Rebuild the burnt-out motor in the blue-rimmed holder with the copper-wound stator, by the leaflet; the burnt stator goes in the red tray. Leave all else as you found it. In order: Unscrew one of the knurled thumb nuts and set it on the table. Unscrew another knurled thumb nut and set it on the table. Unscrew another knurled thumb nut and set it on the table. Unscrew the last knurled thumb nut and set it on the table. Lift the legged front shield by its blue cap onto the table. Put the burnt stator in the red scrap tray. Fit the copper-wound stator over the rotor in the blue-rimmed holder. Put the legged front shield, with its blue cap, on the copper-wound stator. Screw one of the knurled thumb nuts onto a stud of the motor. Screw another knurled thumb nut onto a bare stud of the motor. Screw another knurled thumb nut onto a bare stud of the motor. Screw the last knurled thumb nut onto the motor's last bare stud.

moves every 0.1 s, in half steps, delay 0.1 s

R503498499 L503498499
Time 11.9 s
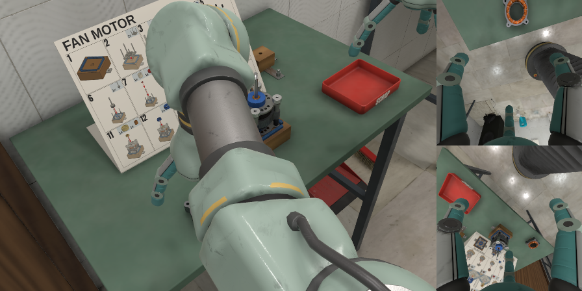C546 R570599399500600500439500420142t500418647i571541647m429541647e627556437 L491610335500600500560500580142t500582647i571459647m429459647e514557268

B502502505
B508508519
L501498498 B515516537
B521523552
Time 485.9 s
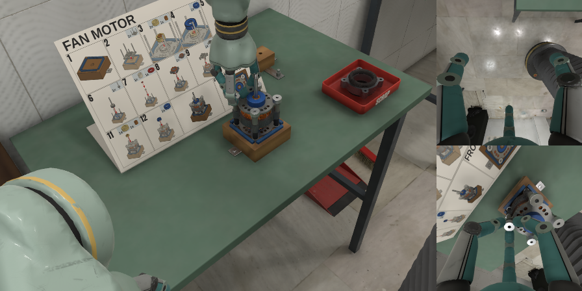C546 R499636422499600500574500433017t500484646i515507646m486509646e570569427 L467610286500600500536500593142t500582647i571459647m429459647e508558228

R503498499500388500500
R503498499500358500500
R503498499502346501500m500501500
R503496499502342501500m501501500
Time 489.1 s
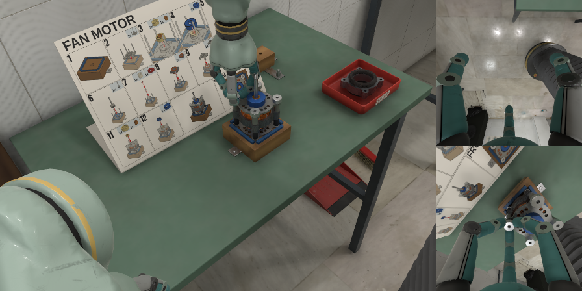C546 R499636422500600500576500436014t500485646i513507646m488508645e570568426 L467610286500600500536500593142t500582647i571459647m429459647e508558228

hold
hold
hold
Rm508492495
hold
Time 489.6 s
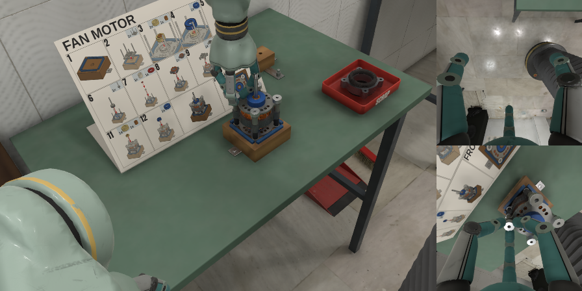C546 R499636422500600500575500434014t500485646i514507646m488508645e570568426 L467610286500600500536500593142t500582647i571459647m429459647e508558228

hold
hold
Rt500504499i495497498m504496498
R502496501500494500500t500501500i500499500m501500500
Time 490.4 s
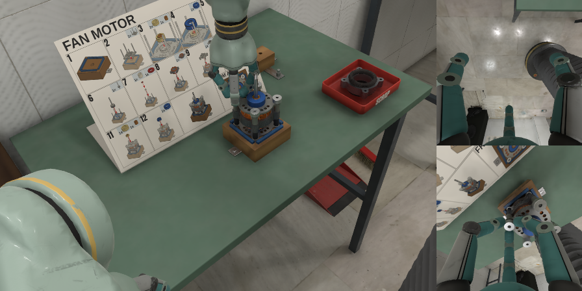C546 R499636422500600500593500464018t500483646i515508646m485508646e569567426 L467610286500600500536500593142t500582647i571459647m429459647e508558228

R503498499500346500500m502500499
R503498499502350501500t500499501i497499501m499501501
R503498499502388501500t500502499i497499499m503499499
R503498499500444500500t500506498i492496496m508496497
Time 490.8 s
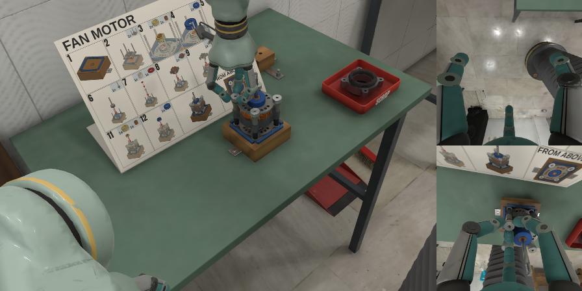C546 R499636422500600500591500540018t500483646i514508647m485508646e569566426 L467610286500600500536500593142t500582647i571459647m429459647e508558228

R504498498500522500500t500509496i489494493m512493494
R504498498497588501500t500505498i494496497m507496497
R504496498499630502500
R503496499500650500500i493497497
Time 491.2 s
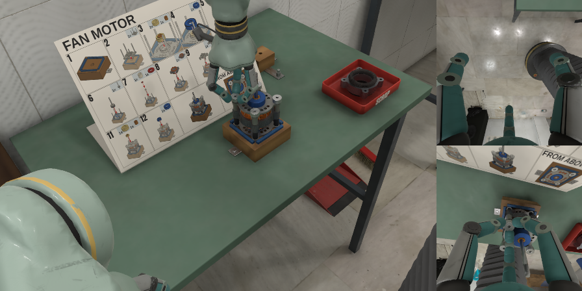C546 R499636422500600500597500523015t500484646i514507646m487508646e569567426 L467610286500600500536500593142t500582647i571459647m429459647e508558228

R503496499500656500500t500505498i491497496m507495496
R503496499500652500500t500504498i493498497m506496497
R503496499500612500500t500501499i498499499m502498499
R503498499500556500500t500499500i501500500m499500500
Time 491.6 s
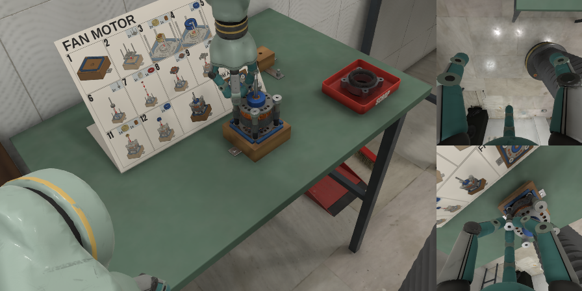C546 R499636422500600500583500444015t500484646i514507646m487508646e570568426 L467610286500600500536500593142t500582647i571459647m429459647e508558228

R503498499500478500500
R503498499500414500500
R503498499500370500500
R503498499500350500500
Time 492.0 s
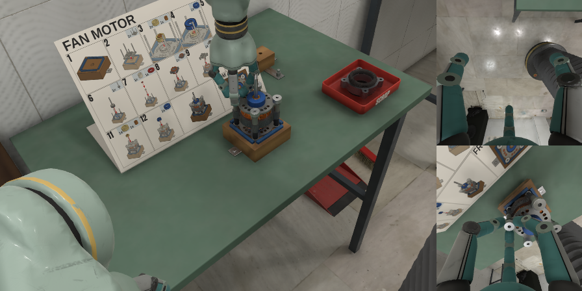C546 R499636422500600500588500453018t500483646i515507646m485509646e569568426 L467610286500600500536500593142t500582647i571459647m429459647e508558228

R503496499500342500500
R503496499500348500500t500502501i500501501m499501501
R503496499502388501500t500503501
R504498498500444500500t500501500i497499499m503498499
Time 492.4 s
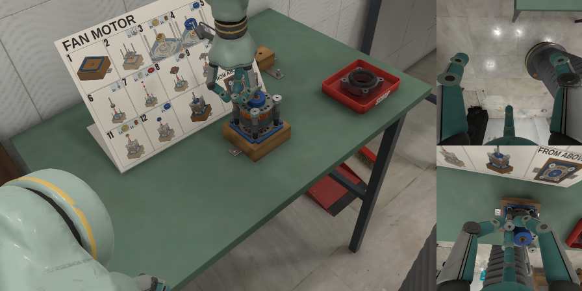C546 R498636422500600500591500541018t500484647i515508647m484509647e569567426 L467610286500600500536500593142t500582647i571459647m429459647e508558228

R506498499499522502500t500504497i492496496m508495496
R504498500499588502500t500505496i491495495m509495495
R503498499499630502500i492496496m507496496
R503496499500650500500
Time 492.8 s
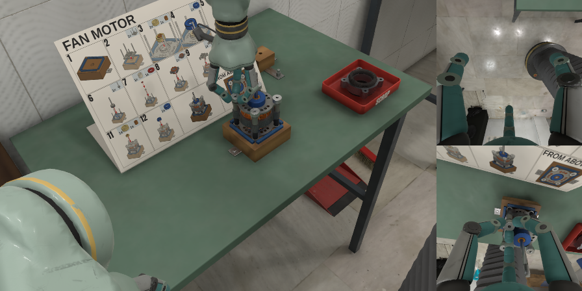C546 R499636422499600500597501523015t500484646i514507646m487508646e570567426 L467610286500600500536500593142t500582647i571459647m429459647e508558228

R503496499500658500500t500505498i491497496m507496497
R503496499500652500500i493497497m506497497
R503496499500612500500t500501499i498499499m502499499
R504496500500556500500t500499500i501500500m499500500
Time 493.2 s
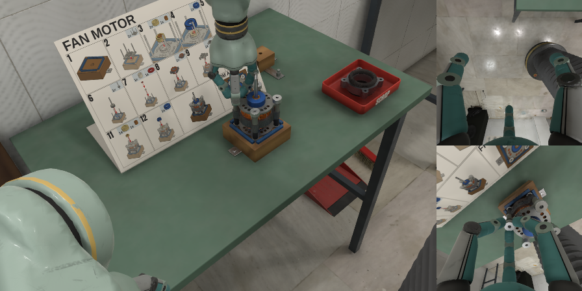C546 R499636422499600500579501438015t500484646i514507646m487508646e570568426 L467610286500600500536500593142t500582647i571459647m429459647e508558228

R504496500500478500500
R503496499500414500500
R503498499500370500500i499500500
R503498499500350500500
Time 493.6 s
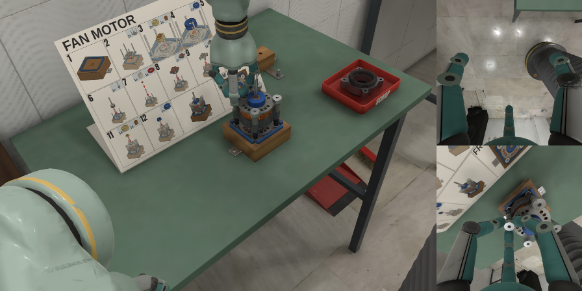C546 R499636422500600500588500453018t500483646i515507646m485508646e570568426 L467610286500600500536500593142t500582647i571459647m429459647e508558228

R503498499500342500500m502500500
R504498498500348500500t500502501i500501500m503499500
R504496498500388500500t500500501i498500500m501500500
R503496499502444501500t500503498i493497497m506498497
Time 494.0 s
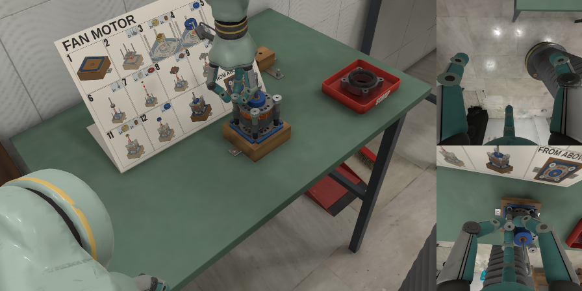C546 R499636422500600500594500534017t500484646i515508646m485508647e569567426 L467610286500600500536500593142t500582647i571459647m429459647e508558228

R503498499500522500500t500507496i489493494m510495494
R503498499500586500500t500505497i492494495m507496496
R503496499499630502500i494494496
R503496499500650500500m505496497
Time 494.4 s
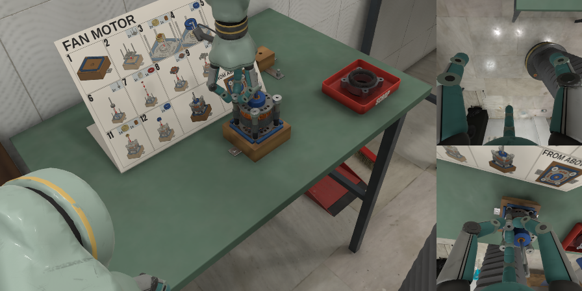C546 R499636422500600500599500514015t500484645i513507646m487508645e569567426 L467610286500600500536500593142t500582647i571459647m429459647e508558228

R503496499500658500500t500505498i492495496m506495497
R503496499500652500500i494496497m505496497
R503496499500612500500t500502499i498499499m502499499
R503496499500556500500t500499500i501500500m499500500
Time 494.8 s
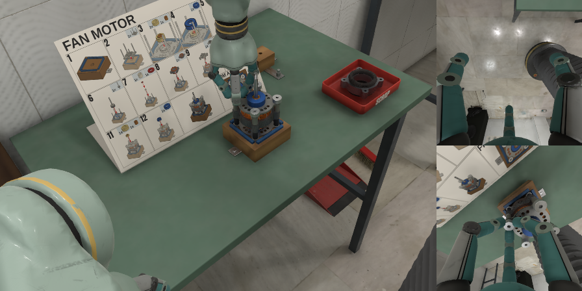C546 R499636422500600500579500438015t500484646i514507646m487508645e570568426 L467610286500600500536500593142t500582647i571459647m429459647e508558228

R503496499500478500500i500500499
R503498499500414500500i499500500m500499500
R503498499500370500500t500501500
R503498499500350500500i499499500
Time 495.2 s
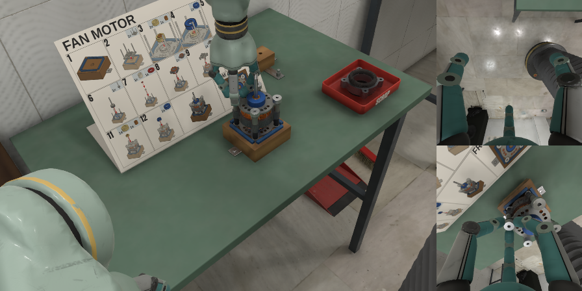C546 R499636422500600500588500453018t500483646i515509646m486508646e570568426 L467610286500600500536500593142t500582647i571459647m429459647e508558228

R503498499500342500500
R503498499500348500500t500499500
R503496499501388503500t500503499i494497497m505498498
R503496499499444502500t500507497i490494495m509495495
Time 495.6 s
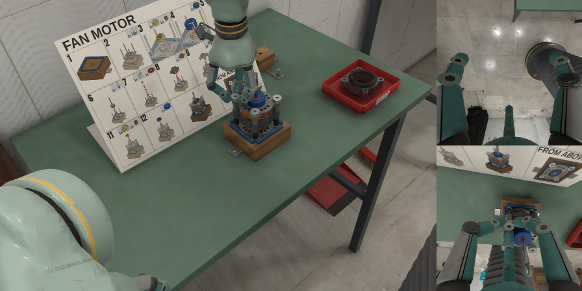C546 R499636422500600500591500540017t500483646i514509646m486508646e569567426 L467610286500600500536500593142t500582647i571459647m429459647e508558228

R503496499500522500500t500509496i488493493m511494494
R503496499500588500500t500505498i493495496m507497497
R504496498500630500500i494495497
R504496498500650500500i493496497
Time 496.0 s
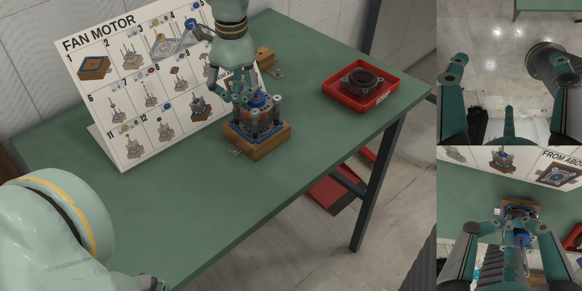C546 R499636422500600500599500513015t500484645i513507646m487508645e570567426 L467610286500600500536500593142t500582647i571459647m429459647e508558228

R503496499500656500500t500505498i491496496m508495496
R503498499500652500500t500504498i492497496m506496497
R503496499500612500500t500501499i497499499m502499499
R503496499500556500500t500499500i501500500m499500500
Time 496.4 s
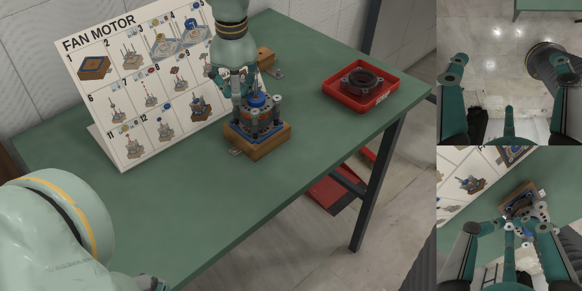C546 R499636422500600500583500444015t500484645i514507646m487508645e570568426 L467610286500600500536500593142t500582647i571459647m429459647e508558228

R503496499500478500500
R503498499500414500500
R503498499500370500500
R503498499500350500500
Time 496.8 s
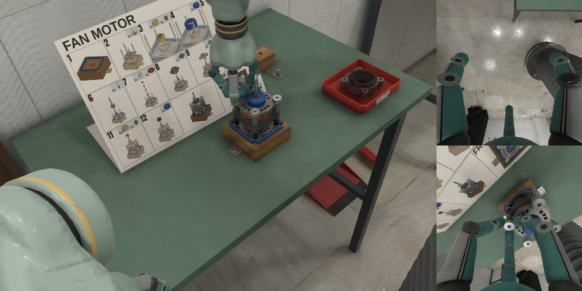C546 R499636422500600500588500453018t500483646i515508646m486509646e570568426 L467610286500600500536500593142t500582647i571459647m429459647e508558228

R503498499502342501500t500501500
R503498499502348501500t500502501i500501500m499501501
R503498499500388500500t500503501
R504496498500444500500t500500499i498499500m501499500
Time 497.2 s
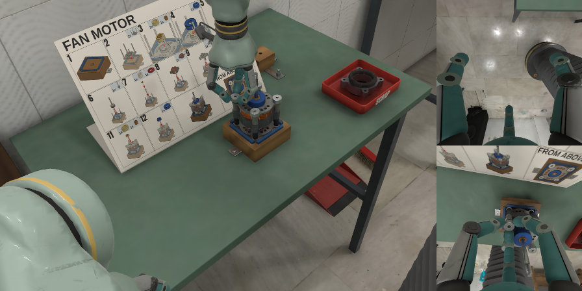C546 R499636422500600500594500534018t500483647i515508646m485509646e569567426 L467610286500600500536500593142t500582647i571459647m429459647e508558228

R503498499500522500500t500503498i493496497m507496497
R504498500499588502500t500507496i489494494m511494494
R504498500499630502500t500508496i489494494m511494494
R503496499499650502500e493504496
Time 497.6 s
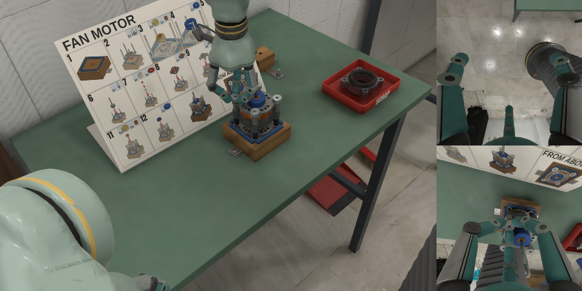C546 R499636422500600500597500523015t500484646i513507646m487508646e569567426 L467610286500600500536500593142t500582647i571459647m429459647e508558228

R503496499498650499500m509494495
R503496499498638499500
R504496498500598500500
R504496498500556500500
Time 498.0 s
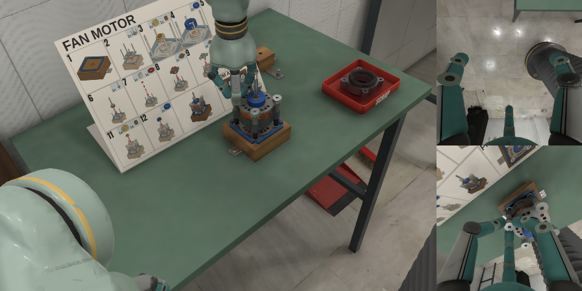C546 R499636422500600500582500442014t500485645i513507646m487508646e570568426 L467610286500600500536500593142t500582647i571459647m429459647e508558228

hold
hold
hold
hold
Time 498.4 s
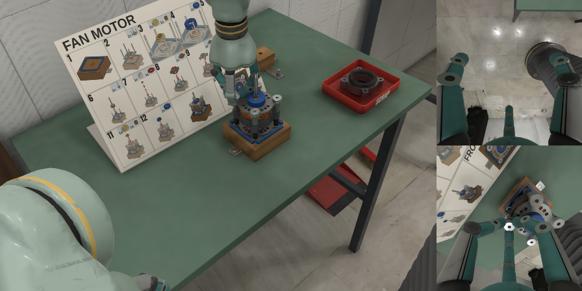C546 R499636422500600500575500434014t500485645i513507646m487507645e570568426 L467610286500600500536500593142t500582647i571459647m429459647e508558228

Rt500505498i492497496m506495496
R503496499500492500500t500502499i497499499m502498499
R503496499500458500500t500499500i501500500m499501500
R503496499500418500500
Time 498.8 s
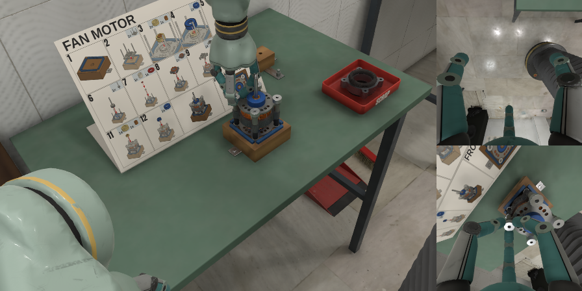C546 R499636422500600500579500439016t500484646i514507646m486508646e570568426 L467610286500600500536500593142t500582647i571459647m429459647e508558228

R503496499502380501500
R503496499502358501500m501500500
R503496499502346501500
R503498499500350500500t500498501i500501501m502499501
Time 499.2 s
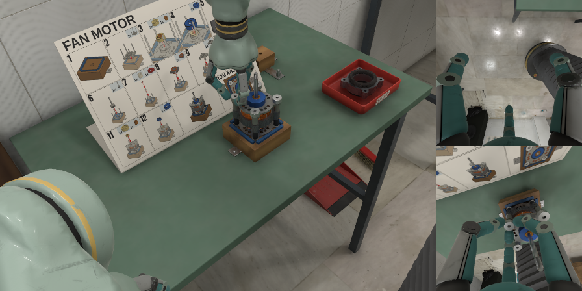C546 R499636422500600500600500504018t500483646i515507646m485508646e569567426 L467610286500600500536500593142t500582647i571459647m429459647e508558228

R503498499500390500500m503499501
R503498499500444500500t500502499i496499498m503499498
R503498499500522500500t500506497i491495495m508496495
R503498499500586500500t500509496i488493493m512494493
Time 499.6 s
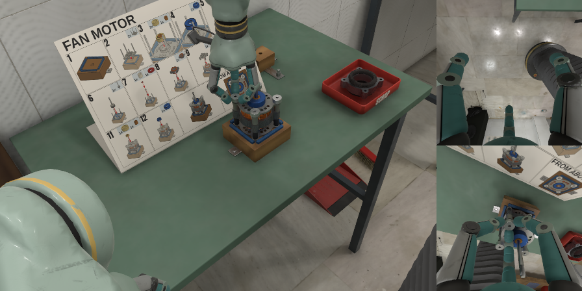C546 R499636422500600500588500547017t500483646i514508646m486507646e569566426 L467610285500600500536500593142t500582647i571459647m429459647e508558228

R503498499500630500500t500506498i491495495m509495495
R503496499500650500500t500505498i491496496
R503496499500658500500t500506498i490495495m509494495
R503496499500652500500t500505498i492496496m508495496
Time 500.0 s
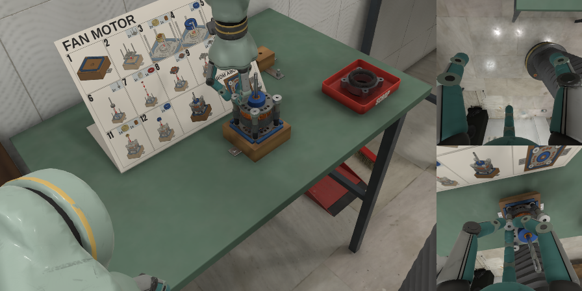C546 R499636422500600500598500482015t500485645i514507646m487508646e569567426 L467610286500600500536500593142t500582647i571459647m429459647e508558228

R503496499500612500500t500502500i497499499m503498499
R504496500500556500500t500499500i501500500m499500500
R504496500500478500500i500500499
R504498500500414500500i499500499
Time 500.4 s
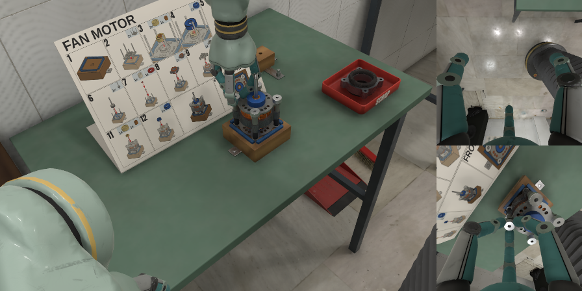C546 R499636422500600500574500433017t500484646i515508646m486509646e569568426 L467610286500600500536500593142t500582647i571459647m429459647e508558228

R503498499500370500500
R503498499502350501500i499499500m502500499
R504498498499342502500t500501499
R504498498500348500500t500498501i499499501m500501500
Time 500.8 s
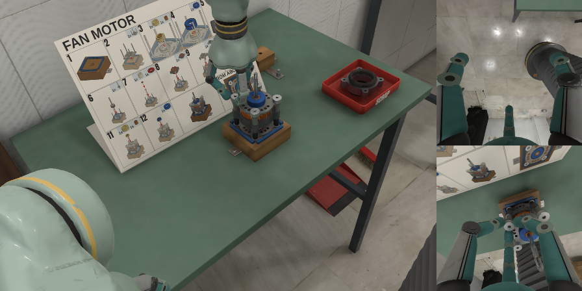C546 R499636422500600500600500504017t500483645i515508646m485508646e569567426 L467610286500600500536500593142t500582647i571459647m429459647e508558228

R503496499500388500500t500500501i499500500m502500500
R503496499500444500500t500504499i494496497m506496497
R503498499499522502500t500508496i490494494m510494495
R503498499499588502500t500505497i493496496m507496496
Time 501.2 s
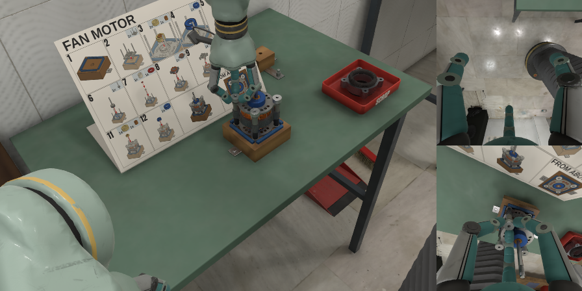C546 R499636422500600500588500547016t500483646i513508646m487508646e569567426 L467610286500600500536500593142t500582647i571459647m429459647e508558228

R503496499500630500500t500504498i494497497
R503496499500650500500m506496497
R503496499500658500500t500505498i492497496m507495496
R503496499500652500500t500504498i494498497m506496497
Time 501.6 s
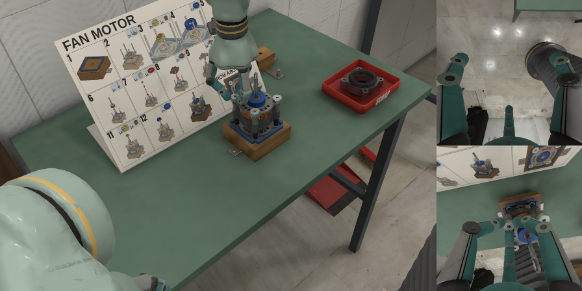C546 R499636422500600500598500482015t500484645i514507645m487508645e570567426 L467610286500600500536500593142t500582647i571459647m429459647e508558228

R503496499500612500500t500501499i498499499m502498499
R503496499500556500500t500499500i500499500m500499500
R503496499500478500500i499500500m500499500
R503498499500414500500i499500500m500499500
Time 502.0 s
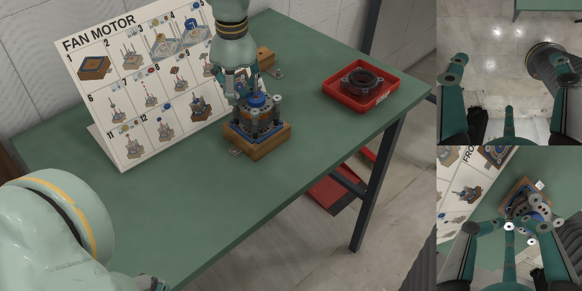C546 R499636422500600500576500435017t500483645i515507646m487509646e570568426 L467610286500600500536500593142t500582647i571459647m429459647e508558228

R503498499500370500500t500501500
R503498499500350500500
R503498499502342501500i499499499m502500499
R503498499502348501500t500502501i501501500m500501500
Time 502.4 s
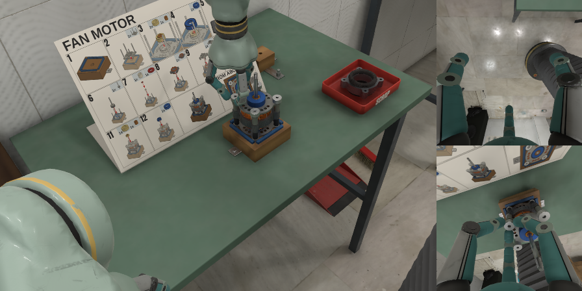C546 R499636422500600500600500504017t500483646i514508646m486508646e569567426 L467610285500600500536500593142t500582647i571459647m429459647e508558228

R503496499502388501500t500501500i497498499m502499499
R503498499500444500500t500504498i493496497m507496497
R503498499500522500500t500508496i488493494m512493494
R503498499500586500500t500504498i493496497m508497497
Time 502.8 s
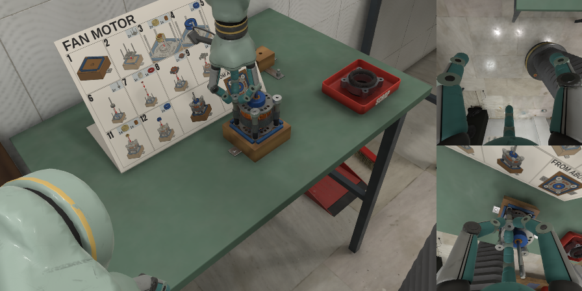C546 R499636422500600500588500547015t500484646i513508646m486507646e569567426 L467610286500600500536500593142t500582647i571459647m429459647e508558228

R503496499500630500500t500504498
R503496499499650502500m507497497
R503498499499658502500t500505498i492496496m508495496
R503498499499652502500t500504498i493497497m506496497
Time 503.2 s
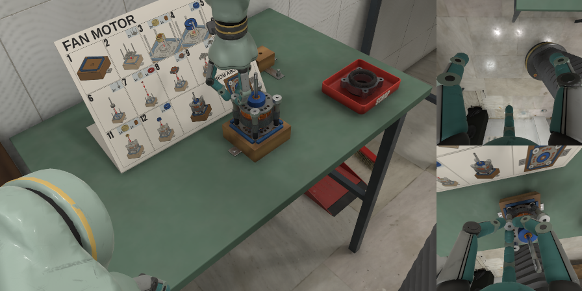C546 R499636422499600500596501472015t500484645i514507646m487508646e570568426 L467610286500600500536500593142t500582647i571459647m429459647e508558228

R504498500498612499500t500501499i498499499m502499499
R504496500498556499500t500499500i500501500m499500500
R503498499500478500500
R503498499500414500500
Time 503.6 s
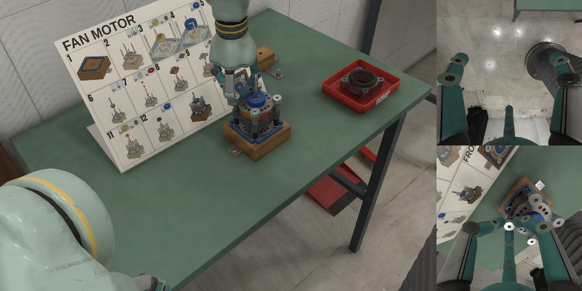C546 R499636422500600500574500433017t500483646i515507646m486508646e570569427 L467610286500600500536500593142t500582647i571459647m429459647e508558228

R503498499502370501500
R503498499502350501500m501500500
R503498499502342501500i500499500
R503496499500348500500t500502501i501500500m500501500
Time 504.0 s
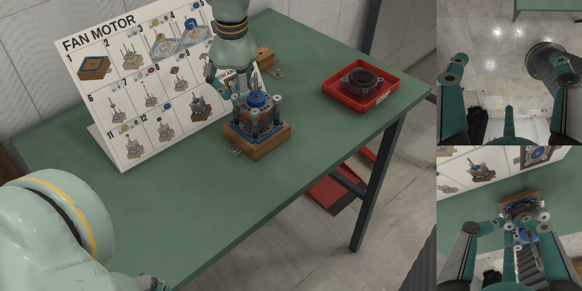C546 R499636422499600500600501493018t500483646i514509646m485508646e570568426 L467610285500600500536500593142t500582647i571459647m429459647e508558228

R504496498500388500500t500499501i499499500m502500500
R503496499500444500500t500503498i494497497m507497497
R503498499500522500500t500506496i490494494m511494494
R503498499500588500500i490494495
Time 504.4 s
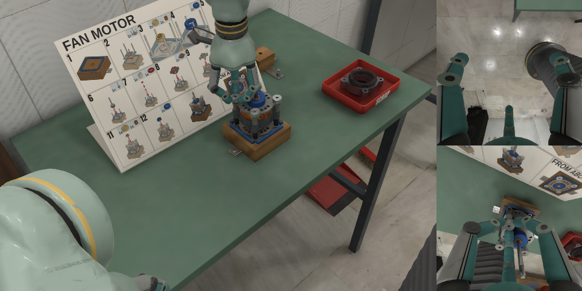C546 R499636422500600500588500547016t500484646i514508646m486507646e569567426 L467610286500600500536500593142t500582647i571459647m429459647e508558228

R503496499500630500500t500505498m509495495
R503496499500650500500t500503499i493497497m507496497
R503496499500658500500t500505498i492496496m508495496e492506495
R503496499500652500500t500504498i493497497m506496497
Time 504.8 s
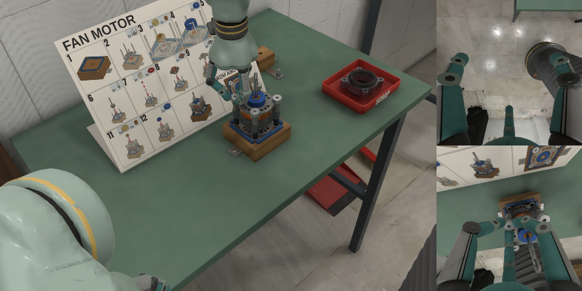C546 R499636422500600500596500471015t500484645i513508646m487508646e569568426 L467610286500600500536500593142t500582647i571459647m429459647e508558228

R503496499500612500500t500501499i498499499m502498499
R503496499500556500500t500499500i501500500m500500499
R503496499500478500500i499500500m500500499
R503498499500414500500t500501500i499500500m501499500
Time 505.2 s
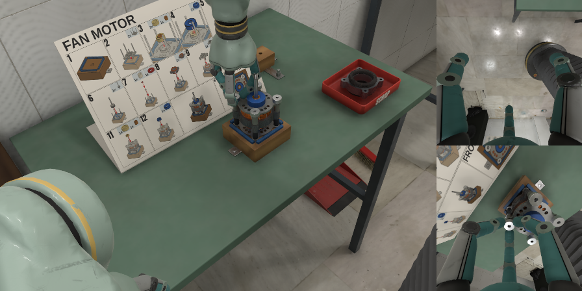C546 R499636422500600500574500433017t500483645i515507646m486509646e569568426 L467610286500600500536500593142t500582647i571459647m429459647e508558228

R503498499500370500500t500501500m501499500
R503498499500350500500i499499499
R503498499500342500500
R503498499501348503500t500499501
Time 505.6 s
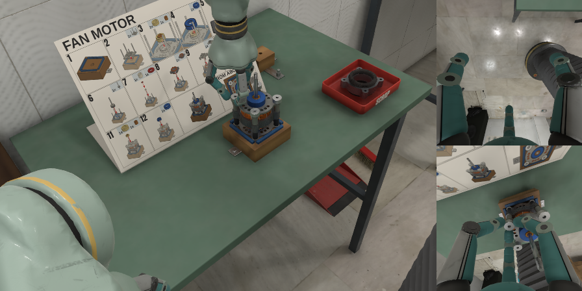C546 R499636422500600500600500493017t500483646i514508646m485508646e569567426 L467610286500600500536500593142t500582647i571459647m429459647e508558228

R503496499501388503500t500502499i495497498m505498498
R503496499499444502500t500506498i491494496m510495496
R503498499500522500500t500508496i488492494m512494494
R503498499500586500500t500504498i493495496m508497496
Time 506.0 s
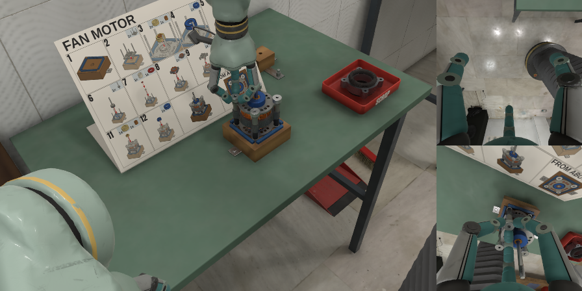C546 R499636422499600500588501547015t500484646i513508646m486506646e570567426 L467610286500600500536500593142t500582647i571459647m429459647e508558228

R504496498500630500500
R503496499500650500500t500504498i492496496m508496496
R503496499500650500500t500505497i490496495m508495495
R503496499500638500500t500507497i489495495m509494495
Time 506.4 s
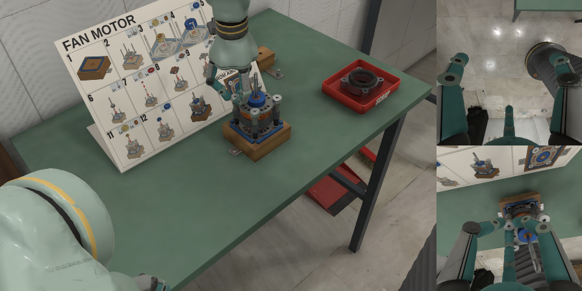C546 R499636422500600500598500482015t500484645i514507646m487508646e570567426 L467610286500600500536500593142t500582647i571459647m429459647e508558228

R503496499500598500500i488495494m510493494
R503496499500556500500
Rt500505498i490496495m508494495
Rt500503499i492497497m506496497
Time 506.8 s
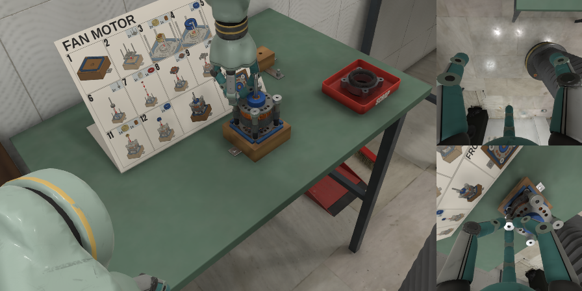C546 R499636422500600500577500436014t500484645i513508646m487507646e570568426 L467610286500600500536500593142t500582647i571459647m429459647e508558228

hold
Ri492497496
Ri494498497m505496497
Rt500501499i498499499m502499499
R503498499499494502500t500499500i501500500m499500500
R503498499500458500500
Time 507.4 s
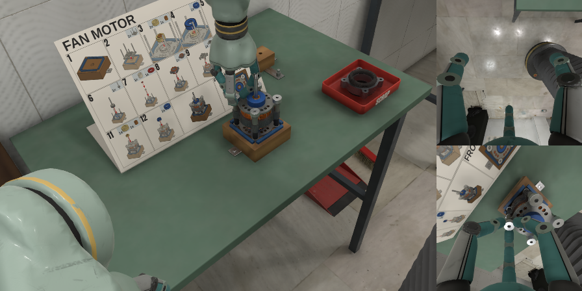C546 R499636422500600500576500435017t500483646i514508646m486508646e570568426 L467610286500600500536500593142t500582647i571459647m429459647e508558228

R503498499500418500500
R503498499500380500500
R503498499500358500500
R503498499500346500500i499500500m501500500
